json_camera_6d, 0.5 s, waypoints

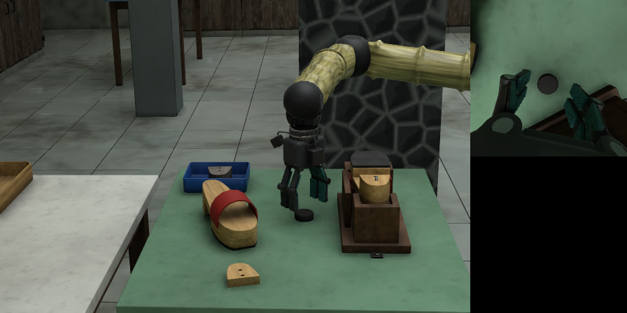R 157 95 1778, 4 94 34, 81 -23 54, 73. Camera 704, -3 -95 -31
{"arm": {"position": [0.157, 0.095, 1.778], "rotation": [-0.581, -0.254, 0.773, 0.813, -0.226, 0.537], "gripper": 0.073}}

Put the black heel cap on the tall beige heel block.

{"arm": {"position": [0.157, 0.120, 1.785], "rotation": [-0.581, -0.244, 0.777, 0.813, -0.221, 0.538], "gripper": 0.060}}
